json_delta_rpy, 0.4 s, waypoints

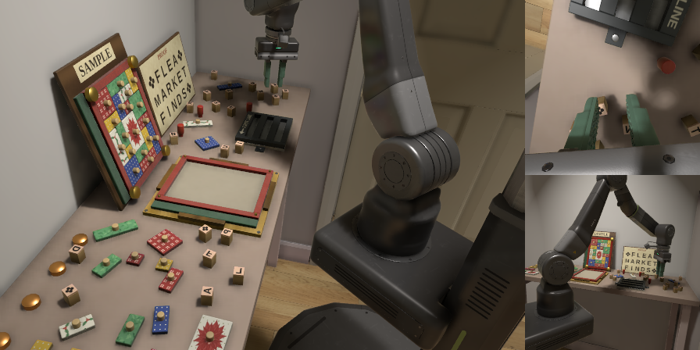R 579 -132 86, 0 1 -100, 51 86 0, 27. Camera -216 677 575, 57 -58 -58, -67 -74 7

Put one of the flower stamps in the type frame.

{"arm": {"position": {"x": 14.1, "y": -33.7, "z": -30.5}, "rotation": {"roll": -0.4, "pitch": -0.3, "yaw": 9.1}}}
